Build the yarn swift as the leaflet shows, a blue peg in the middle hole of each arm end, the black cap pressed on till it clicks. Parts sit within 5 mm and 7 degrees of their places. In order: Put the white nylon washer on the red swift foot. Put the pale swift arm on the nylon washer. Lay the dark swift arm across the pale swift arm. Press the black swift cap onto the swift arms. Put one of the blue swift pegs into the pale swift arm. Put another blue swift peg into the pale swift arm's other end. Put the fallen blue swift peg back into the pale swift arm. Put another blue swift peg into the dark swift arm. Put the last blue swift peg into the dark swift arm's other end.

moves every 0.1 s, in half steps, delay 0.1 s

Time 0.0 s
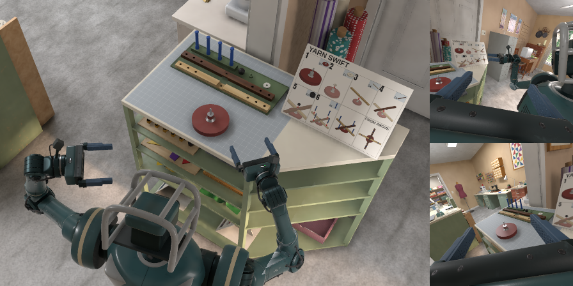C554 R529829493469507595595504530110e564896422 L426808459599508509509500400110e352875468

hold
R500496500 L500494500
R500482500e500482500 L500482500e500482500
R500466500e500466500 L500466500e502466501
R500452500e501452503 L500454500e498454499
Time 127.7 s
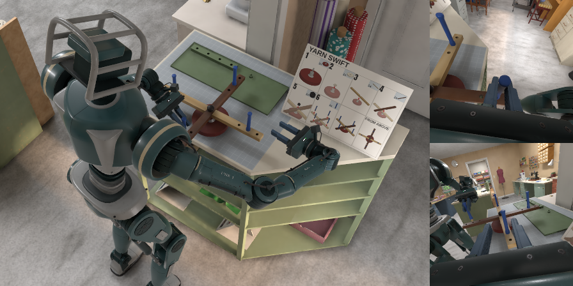C554 R556847522426509566567500575038e536826444 L477855528561561450436500423013e383859580

L500506500
L500508500
L500510500
L500512500
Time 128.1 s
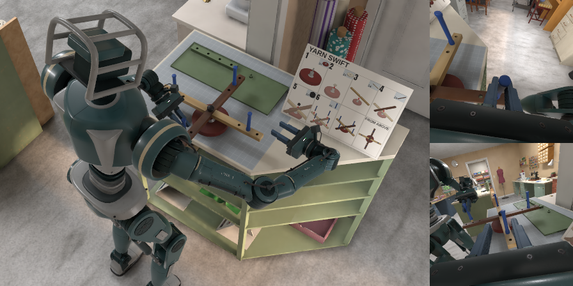C554 R556847522426509566567500575038e536826444 L477857528561561450436500423013e382859579

L500510500
L500508500
hold
L500502500
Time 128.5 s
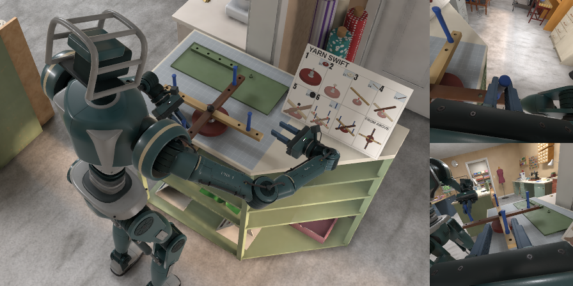C554 R556847522426509566567500575038e536826444 L477859528561561450436500423013e381859579

hold
hold
L500502500
hold
L500506500
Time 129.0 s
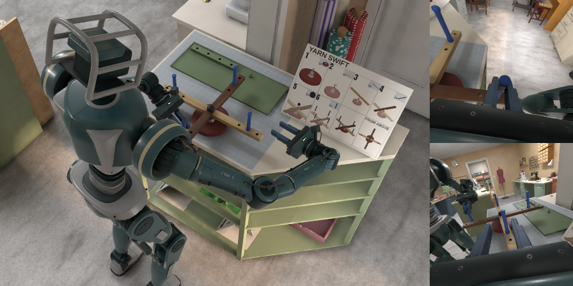C554 R556847522426509566567500575038e536826444 L477859528561561450436500423013e381859579

L500508500
L500508500
L500506500
L500504500
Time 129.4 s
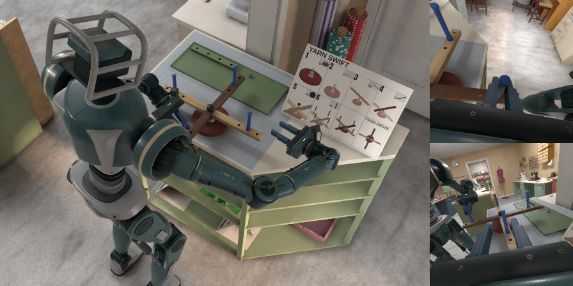C554 R556847522426509566567500575038e536826444 L477860528561561450436500423013e380860578

L500504500
L500504500
L500504500
hold
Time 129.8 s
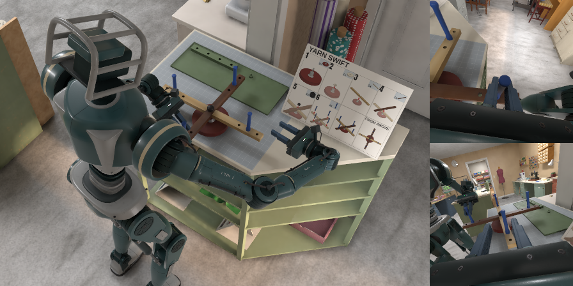C554 R556847522426509566567500575038e536826444 L477861528561561450436500423013e379860578

L500502500
L500502500
hold
hold
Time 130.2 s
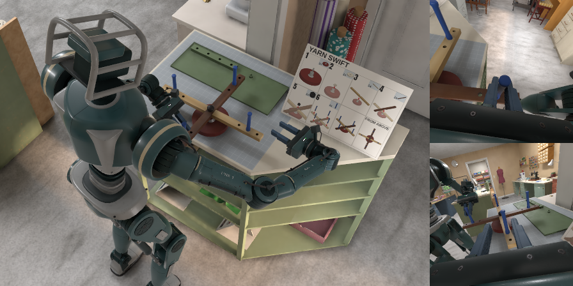C554 R556847522426509566567500575038e536826444 L477862528561561450436500423013e379860578

hold
L500500500498500499524
hold
hold
hold
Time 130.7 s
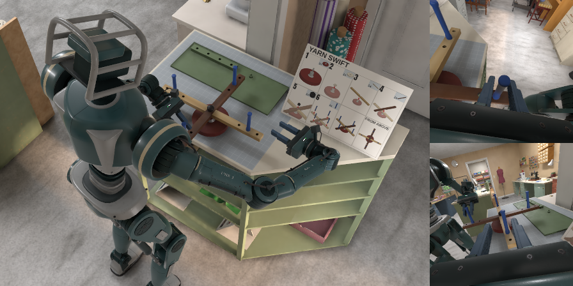C554 R556847522426509566567500575038e536826444 L477862528561561449436499423027e379860578

hold
hold
L493494505
L481482517
L468468528
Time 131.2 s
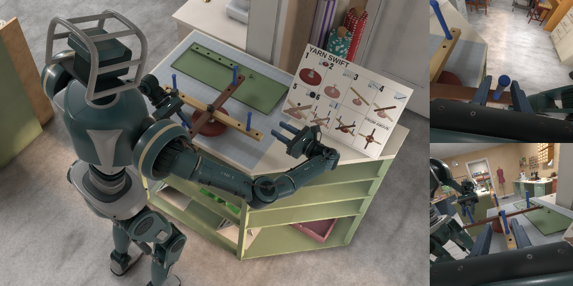C554 R556847522426509566567500575038e536826444 L476861528561561449436499423037e378860578

L461460533
L465452540500500500522
L478444550
L492440555
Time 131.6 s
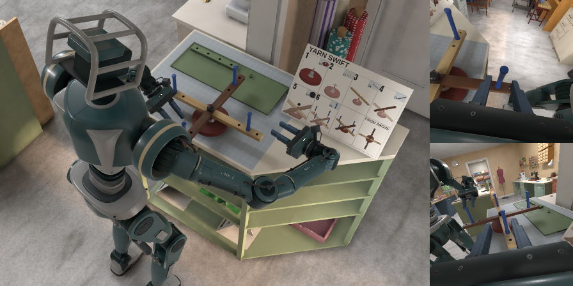C554 R556847522426509566567500575038e536826444 L469853535561561449437500423041e372855584

L502440557
L506448550
L505460535
L502476520
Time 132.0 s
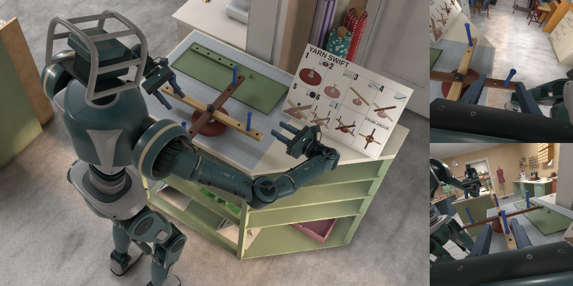C554 R556847522426509566567500575038e536826444 L469841547561561449436499423059e374847592

L502490508e508500502
Le506504497
L500502500
hold
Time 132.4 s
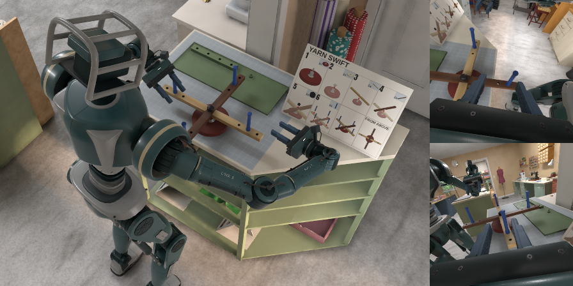C554 R556847522426509566567500575038e536826444 L469838549561561449436499423059e375846594

hold
hold
hold
hold
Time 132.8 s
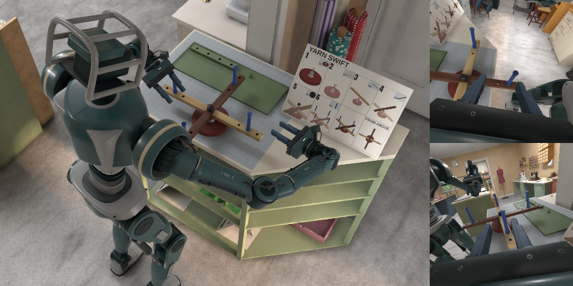C554 R556847522426509566567500575038e536826444 L469838549561561449437499423059e375847593

hold
hold
hold
hold
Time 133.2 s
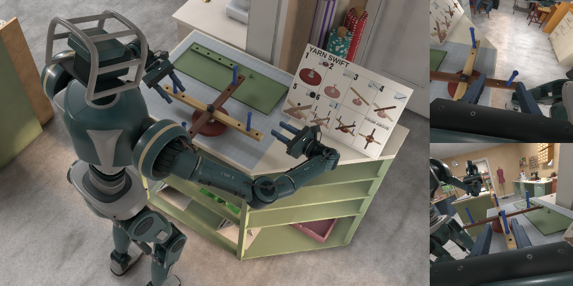C554 R556847522426509566567500575038e536826444 L469838549561561449436499423059e375847593

done
